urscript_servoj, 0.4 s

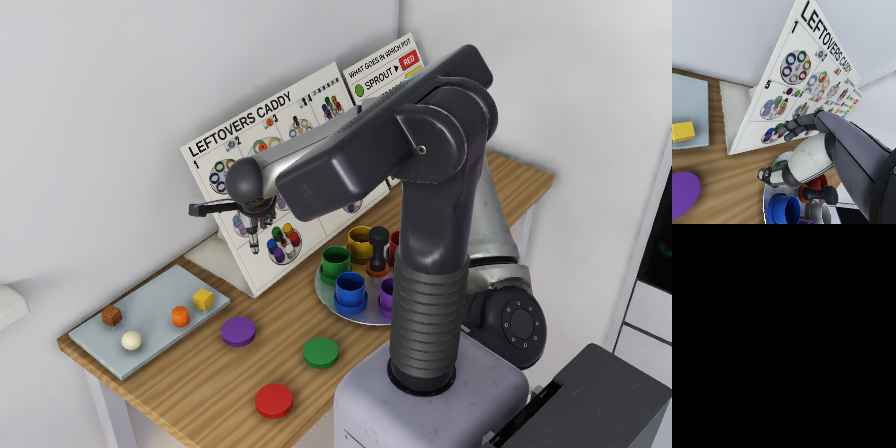R joints 135 29 36 101 -94 -66 107, 552 -180 156, 0 -1 -100, 71 -71 0, 51, tips 13 8 104, 20 71 105, 5 71 105, -8 34 55. Torso joints 745. Base. Camera -259 413 950, 57 -55 -61, -69 -72 0
servoj([2.3545, 0.5067, 0.6222, 1.7634, -1.6341, -1.1574, 1.8635])
rq_move(94)
set_thumb([0.013, 0.008, 0.104])
set_index([0.020, 0.071, 0.105])
set_middle([0.005, 0.071, 0.105])
set_ring([-0.008, 0.034, 0.055])
set_torso([0.745])
set_base([0.000, 0.000, 0.0000])

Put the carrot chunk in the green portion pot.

servoj([2.1944, 0.2668, 0.7643, 1.5278, -1.5841, -1.1080, 1.7453])
set_index([0.020, 0.072, 0.105])
set_middle([0.005, 0.072, 0.105])
set_base([0.000, 0.000, -0.0002])
